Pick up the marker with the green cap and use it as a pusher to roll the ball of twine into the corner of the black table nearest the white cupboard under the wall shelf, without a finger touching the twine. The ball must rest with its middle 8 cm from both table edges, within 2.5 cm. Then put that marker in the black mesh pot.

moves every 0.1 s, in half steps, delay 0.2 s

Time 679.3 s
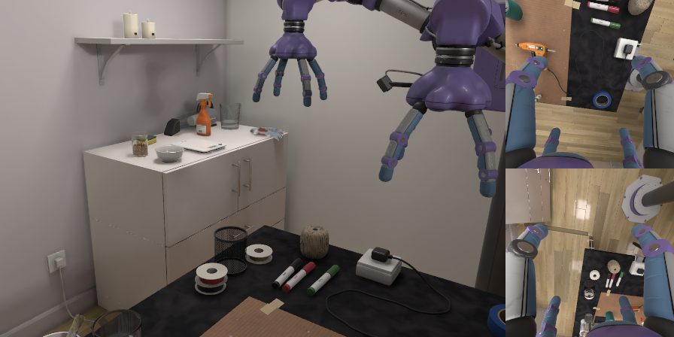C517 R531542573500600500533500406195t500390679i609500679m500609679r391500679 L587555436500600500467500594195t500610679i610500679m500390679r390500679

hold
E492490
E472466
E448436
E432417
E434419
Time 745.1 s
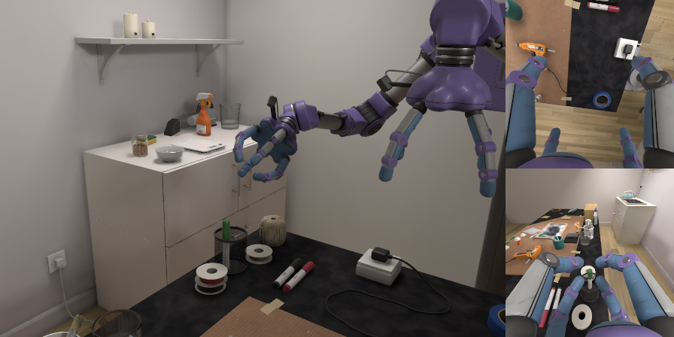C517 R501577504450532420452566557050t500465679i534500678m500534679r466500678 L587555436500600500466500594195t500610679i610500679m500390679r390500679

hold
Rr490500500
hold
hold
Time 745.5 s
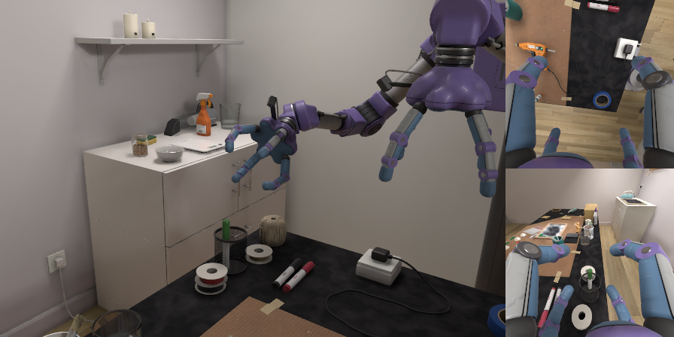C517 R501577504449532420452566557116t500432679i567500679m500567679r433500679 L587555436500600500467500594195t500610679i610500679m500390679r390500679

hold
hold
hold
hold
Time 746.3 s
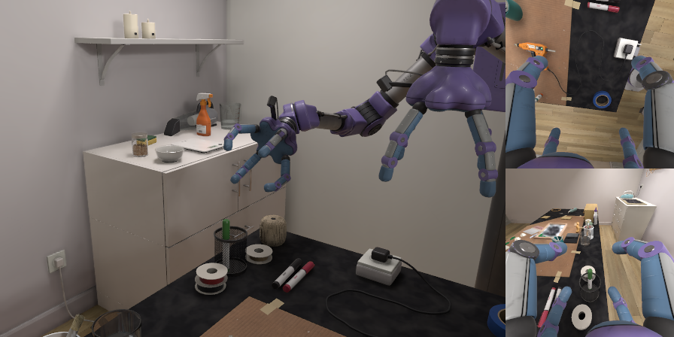C517 R501577504449532420452566557119t500431679i569500679m500569679r430500679 L587555436500600500467500594195t500610679i610500679m500390679r390500679

done
